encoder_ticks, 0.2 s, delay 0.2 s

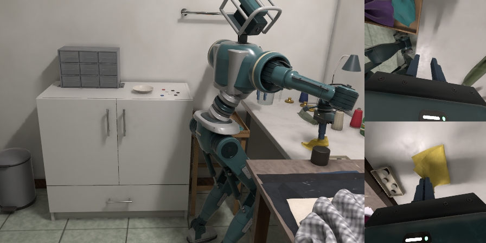R joints 72 70 -90 128 72 -88 -102, 326 -296 821, -4 -13 -99, 30 94 -14, 2. L joints 82 65 -92 130 -96 82 -42, 335 221 862, -2 -7 -100, 95 -30 0, 30. Torso joints 347. Base. Camera -842 -1400 1416, 36 87 -35, 93 -37 4
2863,2845,1021,3509,2868,1048,882,2,2978,2784,998,3528,953,2976,1571,30,347,0,0,2048

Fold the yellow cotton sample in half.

2883,2819,1037,3521,2895,1017,870,2,2977,2784,998,3528,953,2975,1571,30,347,0,0,2048
